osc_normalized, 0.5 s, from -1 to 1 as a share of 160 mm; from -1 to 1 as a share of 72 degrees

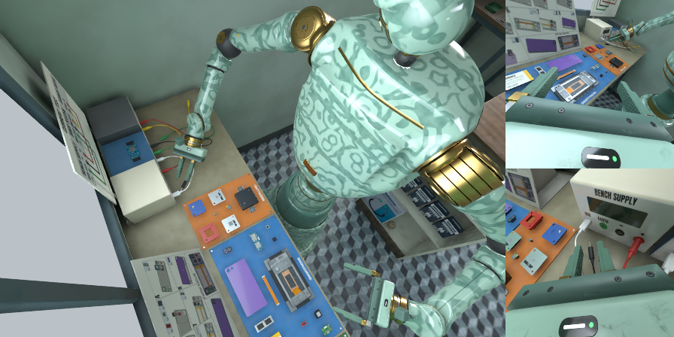R 483 -266 50, 65 51 -56, 62 -78 1, 27. L 263 330 176, 54 -79 -29, -82 -58 3, 110. Base. Camera 536 182 961, -29 -34 -90, -84 54 7

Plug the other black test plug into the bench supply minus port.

[0.032, 0.015, -0.153, -0.002, 0.000, 0.107, 0.61, 0.000, 0.000, 0.000, 0.000, 0.000, 0.000, -1.00, 0.000, 0.000, 0.000]
